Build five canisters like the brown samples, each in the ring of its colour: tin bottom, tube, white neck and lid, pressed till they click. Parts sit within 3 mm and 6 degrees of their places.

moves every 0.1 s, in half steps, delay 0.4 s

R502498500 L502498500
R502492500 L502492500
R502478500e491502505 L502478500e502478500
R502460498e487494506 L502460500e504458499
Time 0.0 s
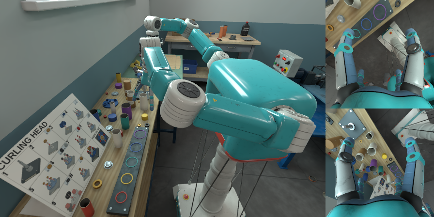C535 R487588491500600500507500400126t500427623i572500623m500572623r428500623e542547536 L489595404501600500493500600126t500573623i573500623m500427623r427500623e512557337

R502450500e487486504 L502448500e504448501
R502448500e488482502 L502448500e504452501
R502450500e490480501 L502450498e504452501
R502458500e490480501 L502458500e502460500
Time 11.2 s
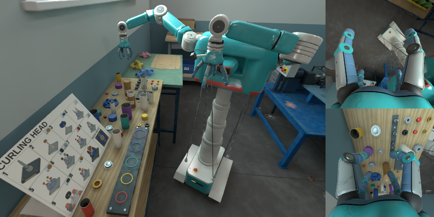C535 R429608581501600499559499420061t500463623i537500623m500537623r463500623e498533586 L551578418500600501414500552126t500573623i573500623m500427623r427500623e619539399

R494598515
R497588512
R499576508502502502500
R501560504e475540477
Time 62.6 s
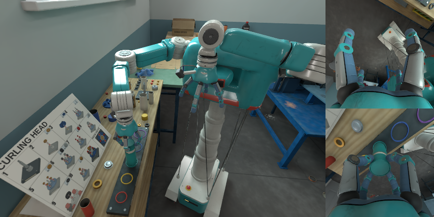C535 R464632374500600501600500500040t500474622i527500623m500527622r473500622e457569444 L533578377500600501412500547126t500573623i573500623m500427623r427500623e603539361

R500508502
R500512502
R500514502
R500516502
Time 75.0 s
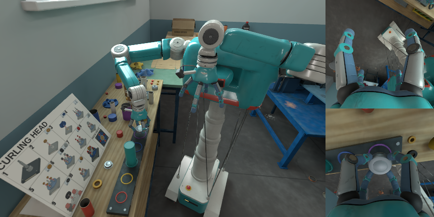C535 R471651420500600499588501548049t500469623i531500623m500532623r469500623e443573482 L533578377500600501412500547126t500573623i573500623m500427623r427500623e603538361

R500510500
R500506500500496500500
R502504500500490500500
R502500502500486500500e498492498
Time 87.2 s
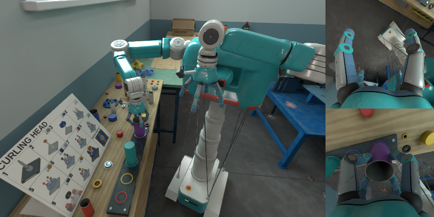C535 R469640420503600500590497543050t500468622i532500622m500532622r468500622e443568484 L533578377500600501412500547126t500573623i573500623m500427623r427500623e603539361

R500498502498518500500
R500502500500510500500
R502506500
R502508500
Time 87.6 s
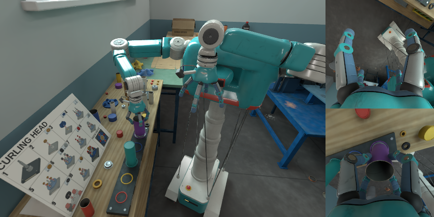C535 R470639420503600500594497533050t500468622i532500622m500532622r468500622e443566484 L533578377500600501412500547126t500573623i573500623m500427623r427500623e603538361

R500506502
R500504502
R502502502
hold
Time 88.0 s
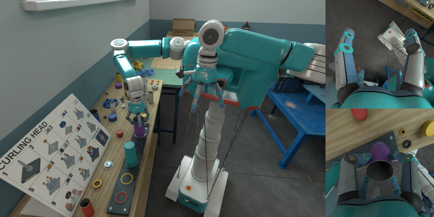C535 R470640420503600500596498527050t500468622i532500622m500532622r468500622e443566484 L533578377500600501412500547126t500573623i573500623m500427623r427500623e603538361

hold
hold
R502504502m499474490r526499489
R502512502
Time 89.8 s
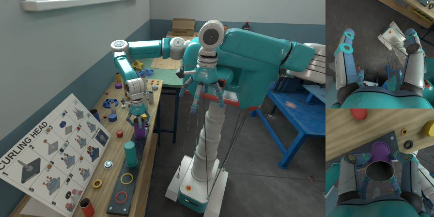C535 R470642420502600499596499527052t500468622i533500622m500533623r467500622e443568484 L533578377500600501412500547126t500573623i573500623m500427623r427500623e603539361

Ri510500501
R500496502t500493501i507500501
Rr497500501
Ri501500500
R502492500m500501501
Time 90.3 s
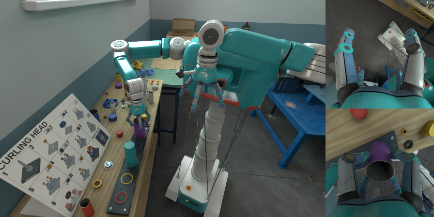C535 R470642420502600499596498527059t500464622i536500622m500536623r464500622e443568484 L533578377500600501412500547126t500573623i573500623m500427623r427500623e603538361

R502486502
R500472502
R499460504
R497444510500498500500
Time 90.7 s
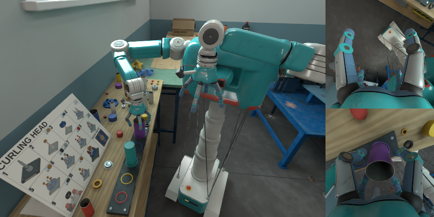C535 R470642420502600499596498527076t500455623i544500623m500545623r455500623e443568484 L533578377500600501412500547126t500573623i573500623m500427623r427500623e603538361

R488438519500492500500
R468452544500482502500
R451472568500474502500
R446490576500472502500
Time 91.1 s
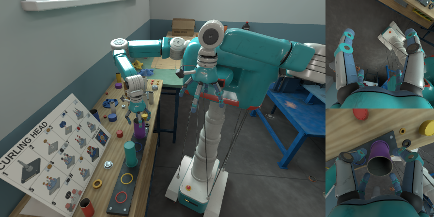C535 R470638420502600499596498527077t500455623i545500623m500546623r455500623e443565485 L533578377500600501412500547126t500573623i573500623m500427623r427500623e603538361

R453496567500474502500
R465498550500480502500
R476498533500486500500
R488498519
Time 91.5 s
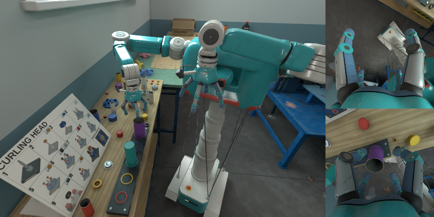C535 R463627429501600499592500539077t500455623i545500623m500546623r455500624e443557496 L533578377500600501412500547126t500573623i573500623m500427623r427500623e603539361

R495498507502498500500
hold
hold
B499500499
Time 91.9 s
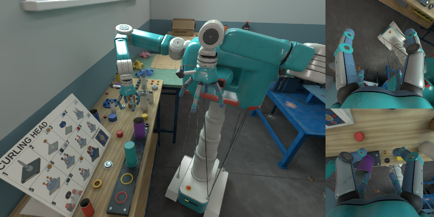C535 R456627439500600499586501552077t500455623i545500623m500546623r455500624e446551508 L533578377500600501412500547126t500573623i573500623m500427623r427500623e603539361

B491500490
B476501474
B462501457
R506494515 L506492517 B454500449
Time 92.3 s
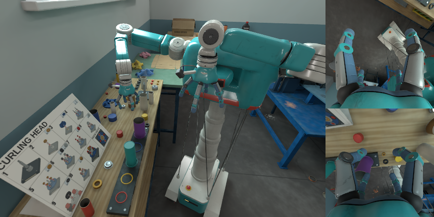C535 R454627441500600500585500553077t500455623i545500623m500546623r455500624e446551509 L533578377500600501412500547126t500573623i573500623m500427623r427500623e603539361

L503494508 B453499444
R498498498 B459498443
B471498452
L499500496 B486498468
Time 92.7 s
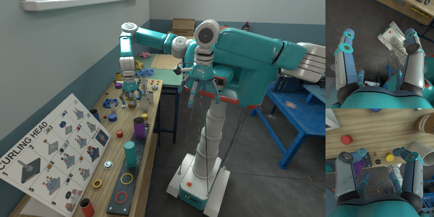C535 R457628452500600501587499549077t500455623i545500623m500546623r455500624e455551525 L532578384501600501414500551126t500573623i573500623m500427623r427500623e602538368

R501498494
R497502494500500500500
R499500496 L499500496
hold
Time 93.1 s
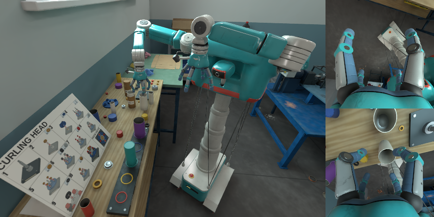C535 R468627487500600500593500538077t500455623i545500623m500546623r455500624e471551555 L534578410500600500421500562126t500573623i573500623m500427623r427500623e599538382

L507494507
hold
hold
hold
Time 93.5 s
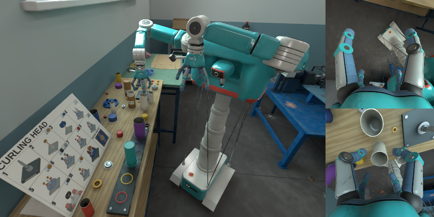C535 R468628491500600500594500535077t500455623i545500623m500546623r455500624e474551559 L531578412501600501423500564126t500573623i573500623m500427623r427500623e597539383

hold
R502488502t500504500i496500500m500496500r504500500 B500500500
R502482498500498500500t500505500i495500500m500495500r505500500
R505488493500494500500i496500500
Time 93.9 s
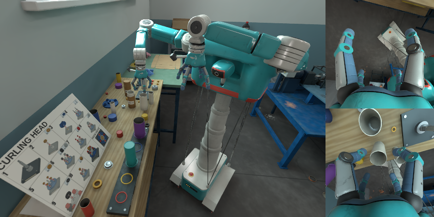C535 R468627491500600500594500535077t500455623i545500623m500546623r455500624e474551560 L532578412501600501423500564126t500573623i573500623m500427623r427500623e597539383

R508502487500490500500t500506499i492500499m500492499r508500499
R505512491t500501500i499500500m500498500r501500500
R502518498t500499500
R502514502m500502500
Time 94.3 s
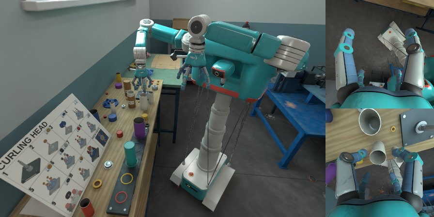C535 R469626491500600500594500535072t500458624i542500623m500543623r457500624e475551560 L532578413501600501423500564126t500573623i573500623m500427623r427500623e597539383

R502508500
hold
R500500500
R500500502
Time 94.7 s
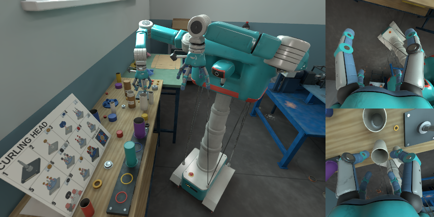C535 R469628489500600500592500539064t500461623i539500623m500539623r461500623e473552558 L532578412501600501423500564126t500573623i573500623m500427623r427500623e597539383

hold
hold
hold
R502508502
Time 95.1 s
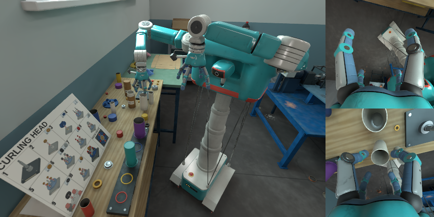C535 R469629489500600500592500539067t500460623i540500623m500540623r460500623e473553557 L532578412501600501423500564126t500573623i573500623m500427623r427500623e597539383

R504522502
R504534502
R502538502
R502532502
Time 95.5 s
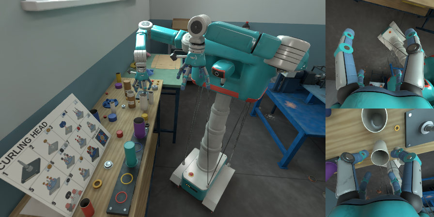C535 R469630489500600500592500539067t500460623i540500623m500540623r460500623e473553557 L532578413501600501423500564126t500573623i573500623m500427623r427500623e597539383

R500522502
R500512502
R502506500
R502502500
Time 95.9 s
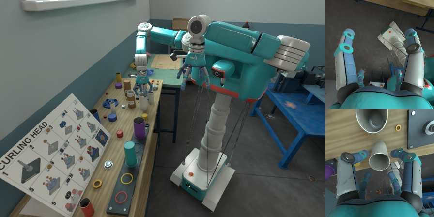C535 R470635489500600500592500539067t500460623i540500623m500540623r460500623e472556556 L532578413501600501423500564126t500573623i573500623m500427623r427500623e597539383

hold
hold
Rt500504500i496500500m500496500r505500500
R502496498t500512500i488500500m500488500r512500500
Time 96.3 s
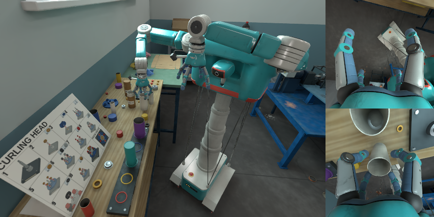C535 R469640490500600500592500539067t500460623i540500623m500540623r460500623e471558556 L532578413501600501423500564126t500573623i573500623m500427623r427500623e597539383

Rt500512500i488500500m500488500r512500500
R502498500t500506500i495500500m500494500r505500500
Rt500504499i494500499m500494499r507500498
Rt500507497i490500497m500490497r511500496
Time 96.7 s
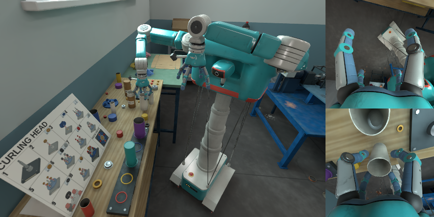C535 R469641489500600500592500539066t500460623i539500623m500540623r461500624e471559556 L532578413501600501423500564126t500573623i573500623m500427623r427500623e597539383

hold
Rm500490497
R500494500
R502482500
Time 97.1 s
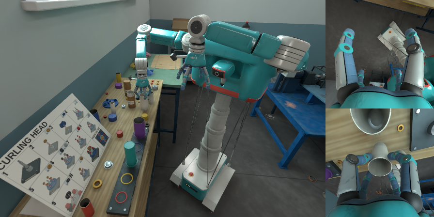C535 R470641489500600500592500539049t500469624i532500623m500532624r468500624e471559556 L532578413501600501423500564126t500573623i573500623m500427623r427500623e597539383

R502464500
R502444496500498500500
R501426492
R500410484502496500500
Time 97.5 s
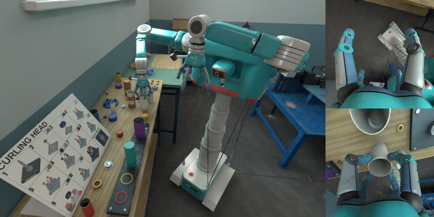C535 R470640489500600500592500539048t500470623i531500623m500531623r470500623e471559556 L532578413501600501423500564126t500573623i573500623m500427623r427500623e597539383

R502402472502494500500
R504402454500490500500
R504410440500486500500
R504428424500484500500e477498429
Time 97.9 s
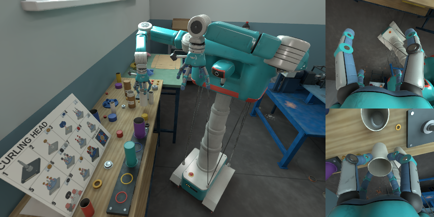C535 R470630488500600500592500540048t500470623i531500623m500531623r470500623e472554557 L532578413501600501423500564126t500573623i573500623m500427623r427500623e597539383

R503444410500482500500
R505462400500480500500
R505478396500478500500
R505488394500478500500
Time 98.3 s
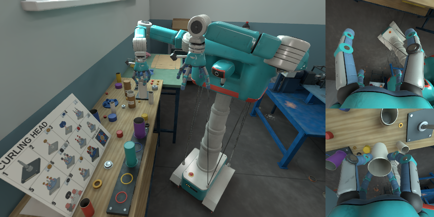C535 R470610479500600500589500546048t500470623i531500623m500531623r470500623e470551550 L532578413500600501423500564126t500573623i573500623m500427623r427500623e597539383

R505494394500478502500
R505500394500478502500
R507502398498478500500
R506504408498482500500
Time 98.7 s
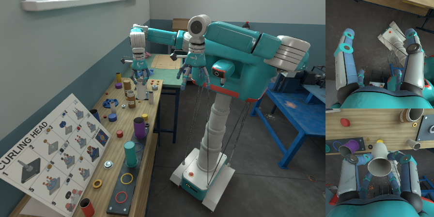C535 R470602460500600500582500557048t500470623i531500623m500531623r470500623e466553529 L532578412500600501423500564126t500573623i573500623m500427623r427500623e597538383

R504506424500484502500
R503510446500488502500
R503514464498492500500
R502512482
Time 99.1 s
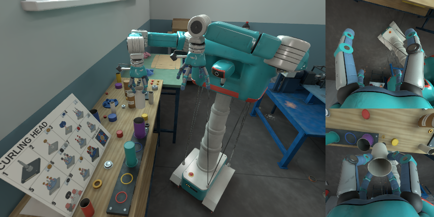C535 R471602434501600501570499571048t500470623i531500623m500531623r470500623e468556505 L532578412500600501423500564126t500573623i573500623m500427623r427500623e597538383

R503510494
R502506500
R502502502
hold
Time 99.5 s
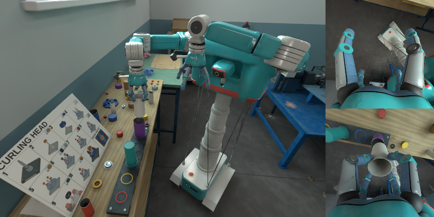C535 R471604421500600501563499578048t500470623i531500623m500531623r470500623e472558492 L532578412500600501423500564126t500573623i573500623m500427623r427500623e597538383

hold
R496506501
R490514501502500502500
R492518499
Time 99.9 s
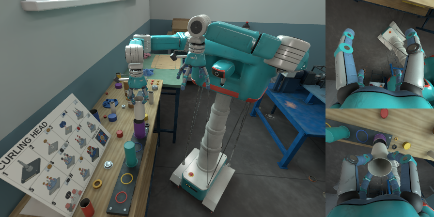C535 R471606420500600500563500578048t500470623i531500623m500531623r470500623e473559491 L532578412501600501423500564126t500573623i573500623m500427623r427500623e597538383

R498516500500500500500
R500512502
R500510502
R502508500t500505499i490500497m501490497r509500498
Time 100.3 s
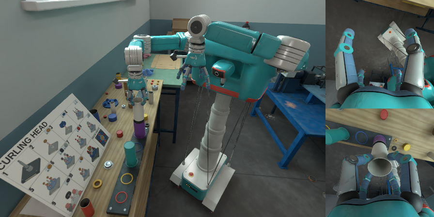C535 R470609420500600501563499578048t500470623i531500623m500531623r470500623e473560491 L532578413501600501423500564126t500573623i573500623m500427623r427500623e597538383

R502508500
R502506502
R502506502
Rt500506498m501491497
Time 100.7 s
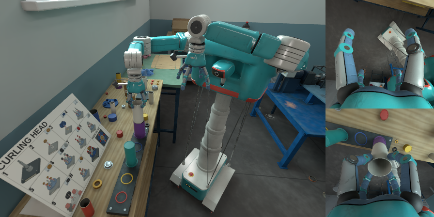C535 R469612420500600501563499578048t500470623i531500623m500531623r470500623e473561491 L532578413501600501423500564126t500573623i573500623m500427623r427500623e597538383

R502500502m501491497
Rm501491497
Rm501490497
hold
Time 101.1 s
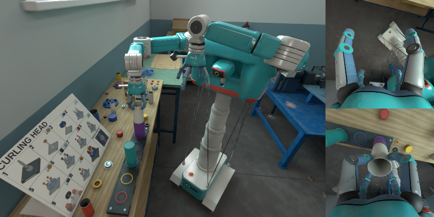C535 R469614420500600501563499578048t500470623i531500623m500531623r470500623e473562491 L532578413501600501423500564126t500573623i573500623m500427623r427500623e597538383

Rm501490497
R500500500m501490497
R500516500m501490497
R502538502m501490497
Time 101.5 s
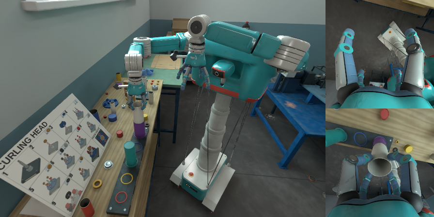C535 R469615420500600501563499578048t500470623i531500623m500531623r470500623e472563491 L532578412501600501423500564126t500573623i573500623m500427623r427500623e597538383

R500552502m501490497
R500556502m501490497
R502552500m501490497
R502544500m501490497
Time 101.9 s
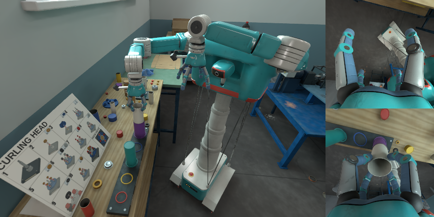C535 R469616420500600501563499578048t500470623i531500623m500531623r470500623e473563491 L532578413501600501423500564126t500573623i573500623m500427623r427500623e597538383

R500530502m501490497
R500518502m501490497
R502510500m501491497
R502506500m501491497
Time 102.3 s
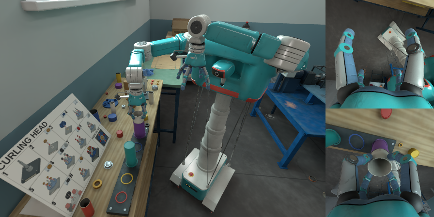C535 R469630420500600501563499578048t500470623i531500623m500531623r470500623e473569491 L532578412501600501423500564126t500573623i573500623m500427623r427500623e597539383

Rm501491497
Rm501490498
Rm501490498
Rm501490498
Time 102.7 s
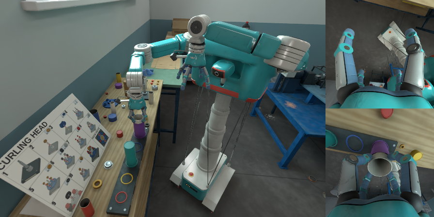C535 R469634420500600501563499578048t500470623i531500623m500531623r470500623e473572490 L532578413501600501423500564126t500573623i573500623m500427623r427500623e597538383

Rt500504499i493500498m501493498r507500498
R500500502t500501499i497500499m500497499r502500499
R500498502t500499500i501500500m500501500r499500500
R500496502500500502500t500498500i502500500m500502500r498500500
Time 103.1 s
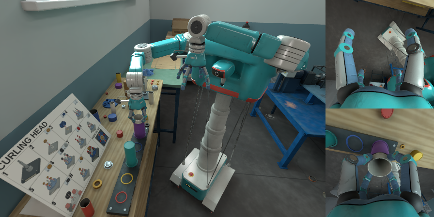C535 R469634420500600501563499578048t500470623i530500623m500531623r470500623e473572490 L532578413500600501423500564126t500573623i573500623m500427623r427500623e597538383

Rt500497500i503500500m500503500r497500500
Rt500496500i504500500m500504500r496500500
Rt500490500i509500500m500510500r490500500
hold
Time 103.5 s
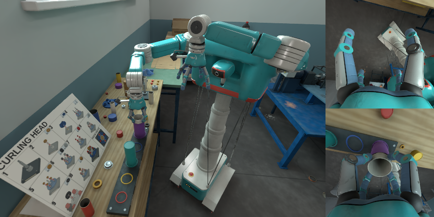C535 R469634420500600501563499578050t500469623i531500623m500532623r469500623e473572490 L532578413501600501423500564126t500573623i573500623m500427623r427500623e597539383

Ri507500500m500506500
hold
R502494502i502500500
R502490502
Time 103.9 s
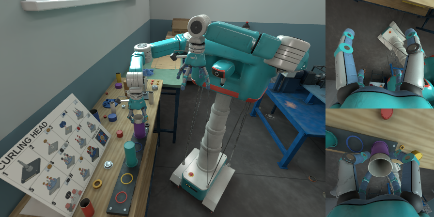C535 R469634420499600501563500578064t500461623i538500623m500539623r462500623e473572491 L532578412501600501423500564126t500573623i573500623m500427623r427500623e597539383

R502484500
R502472500
R499460506500502500500
R490460529500508500500
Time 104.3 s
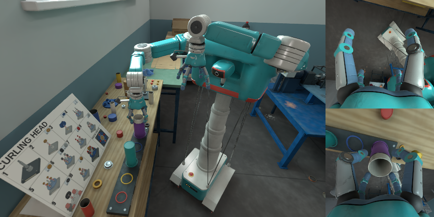C535 R469633420499600501563500578071t500458623i542500623m500542623r458500623e473572491 L532578412501600501423500564126t500573623i573500623m500427623r427500623e597538383

R479468554500516500500
R468480579500524500500
R462488594500528500500
R461494600500530498500
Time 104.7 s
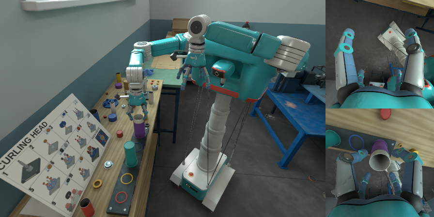C535 R469627420499600501564500577071t500458623i543500623m500543623r458500623e473569491 L532578412501600501423500564126t500573623i573500623m500427623r427500623e597538383

R461496600500530498500
R461496600500532500500
R461496600500532500500
R461496600500530500500
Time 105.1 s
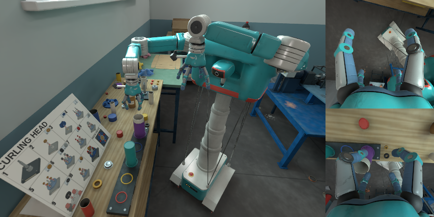C535 R462624438499600501576500564071t500458623i543500623m500543623r458500623e467566506 L532578412501600501423500564126t500573623i573500623m500427623r427500623e597539383

R461498600500530500500
R461498600500532500500
R461498600500530498500
R459498598500530500500
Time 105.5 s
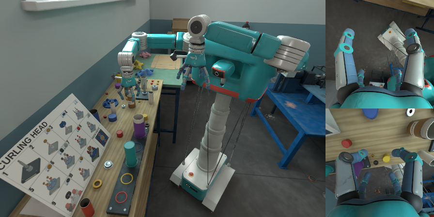C535 R453623459499600501589500545071t500458623i543500623m500543623r458500623e465564527 L532578412501600501423500564126t500573623i573500623m500427623r427500623e597539383

R459498598500530500500
R461498600500530500500
R461498600500532500500
R461498600500532500500
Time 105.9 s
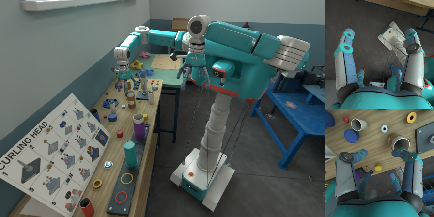C535 R446623478500600501597500526071t500458623i543500623m500543623r458500623e468559546 L532578413501600501423500564126t500573623i573500623m500427623r427500623e597539383

R459498600500530500500
R459498600500530500500
R459498598500530500500
R461498598500532500500
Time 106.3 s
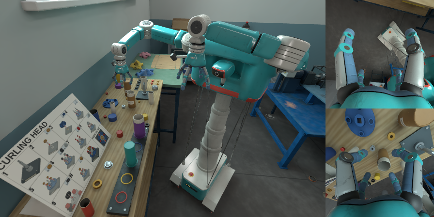C535 R436623502500600501600500500071t500458623i543500623m500543623r458500623e474553559 L532578413501600501423500564126t500573623i573500623m500427623r427500623e597539383

R461500600500532500500
R461504600500530500500
R459508598500530500500
R462518596500530500500
